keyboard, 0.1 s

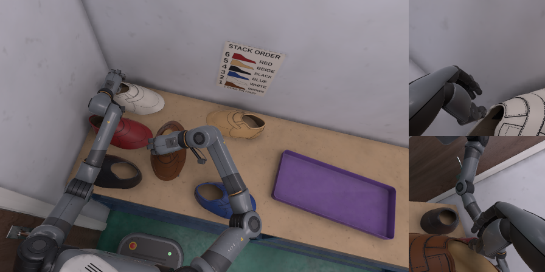R -97 966 361, -38 86 32, -90 -27 -35, 13, tips 17 32 123, 25 62 124, 6 61 124, -14 57 120. L -306 1073 724, 2 83 56, -21 55 -81, 25, tips 17 -26 123, 25 -68 125, 6 -68 124, -15 -69 121. Camera 1221, 8 92 39, 100 -9 0

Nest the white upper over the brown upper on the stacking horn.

R> d4 r8 s3 z5 thumb -1 1 1 ring 0 1 0
